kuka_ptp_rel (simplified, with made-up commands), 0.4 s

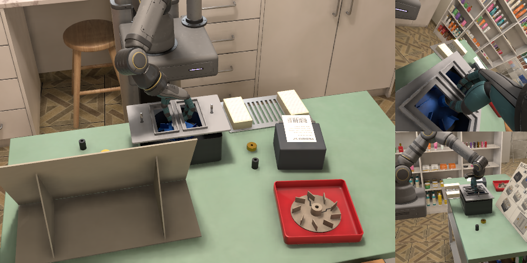R joints -18 38 -41 97 62 79 -137, 471 -1 890, 4 1 -100, 3 100 1, 26, tips 12 19 104, 20 58 105, 5 58 105. Torso joints 513. Base. Camera 1562 -182 1748, -75 16 -64, 21 98 0

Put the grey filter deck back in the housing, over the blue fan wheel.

PTP_REL {A1 0.41, A2 0.64, A3 0.63, A4 0.09, A5 0.37, A6 -0.60, A7 -0.54}
GRIP(11.3)
SET_thumb({thumb_x 0.4, thumb_y -6.4, thumb_z 2.4})
SET_index({index_x 0.4, index_y 3.9, index_z 1.9})
SET_middle({middle_x 0.4, middle_y 2.7, middle_z 1.0})
